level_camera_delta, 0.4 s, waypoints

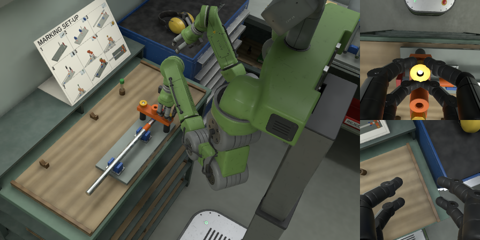R 114 1069 1378, -31 87 38, 78 0 63, 52, tips 19 -34 146, 18 35 147, -18 34 146, -18 -34 146. L 64 1186 1069, 0 100 0, -50 0 -87, 9, tips 19 13 146, 18 -12 146, -18 -3 144, -18 4 145. Base. Camera 1315, 7 75 66, 100 -10 0

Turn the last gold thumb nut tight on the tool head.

R500500500t500500500i500500500m500500500r500500500 L500496498500478500505t500502500i500497500m500495500r500505500 B500500500
